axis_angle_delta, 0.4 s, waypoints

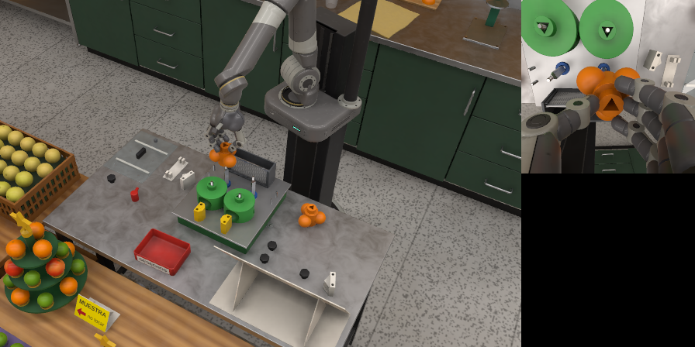R 432 -5 278, 2 -7 -100, 26 -96 8, 28, tips 0 -23 175, 30 16 176, 0 28 179, -30 16 176. Base. Camera 1384 1008 1572, -52 -46 -72, -69 72 4

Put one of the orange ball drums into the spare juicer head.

position: -0.1 0.2 -5.5; rotation: 0.82 -0.57 0.03 0.6; gripper: 1.3; thumb: 0.0 1.0 -0.3; index: 0.0 0.0 0.0; middle: 0.0 -1.7 -0.6; ring: 0.0 0.0 0.0
base: 0.0 0.0 0.0
